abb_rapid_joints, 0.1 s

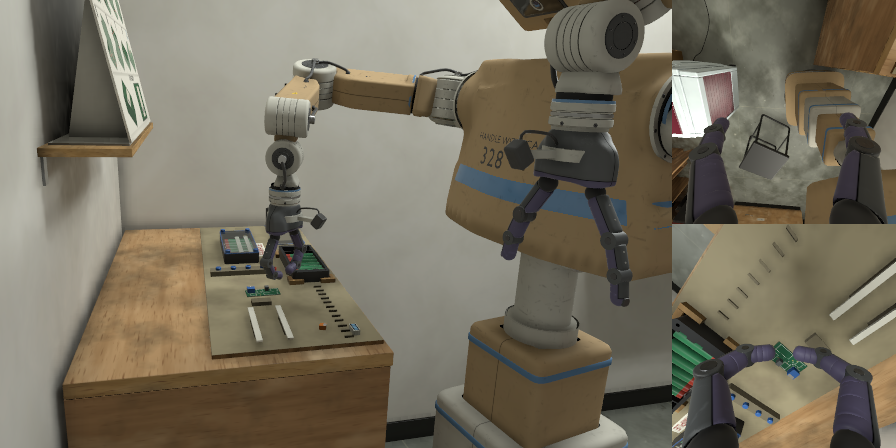R joints 99 37 -112 100 -72 3 119, 393 -284 50, -1 0 -100, 83 56 -1, 18, tips 0 -17 130, 0 17 131. L joints 140 40 -112 135 -71 33 -86, 279 253 233, 0 0 -100, 0 -100 0, 126, tips 0 75 146, 0 -74 147. Torso joints 500. Base. Camera 740 641 413, -43 -87 -25, -90 43 4
T_ROB_R: MoveAbsJ [99.0,36.8,-111.8,100.0,-72.4,3.4,118.7], vmax, fine, tool0;
T_ROB_R: g_MoveTo 18.1;
T_ROB_R: Set_thumb [0.0,-17.4,130.1];
T_ROB_R: Set_index [0.0,17.3,130.6];
T_ROB_L: MoveAbsJ [139.7,39.9,-111.7,135.5,-71.4,33.0,-86.0], vmax, fine, tool0;
T_ROB_L: g_MoveTo 126.1;
T_ROB_L: Set_thumb [0.0,74.6,146.0];
T_ROB_L: Set_index [0.0,-74.1,146.5];
Set_torso [499.9];
Set_base [0.0,0.0,0.0];

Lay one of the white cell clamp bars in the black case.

T_ROB_R: MoveAbsJ [98.5,27.0,-113.1,89.5,-70.1,6.6,133.1], vmax, fine, tool0;
T_ROB_R: g_MoveTo 17.9;
T_ROB_R: Set_thumb [0.0,-17.6,130.3];
T_ROB_R: Set_index [0.0,17.1,130.5];
T_ROB_L: MoveAbsJ [139.1,39.9,-112.0,135.7,-71.1,32.2,-85.9], vmax, fine, tool0;
Set_torso [503.8];
Set_base [0.0,0.1,0.0];
